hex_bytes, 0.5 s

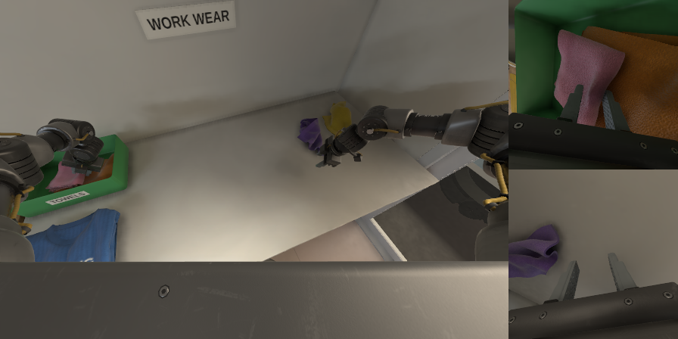R 292 603 460, -17 94 29, -20 26 -95, 47. L -743 611 400, -69 72 -3, 71 69 17, 31. Base. Head 0 56. Camera 668, 0 83 56, 100 0 0

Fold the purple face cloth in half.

80080080080080080093681382B6A679B7F3805AD6800800800800800
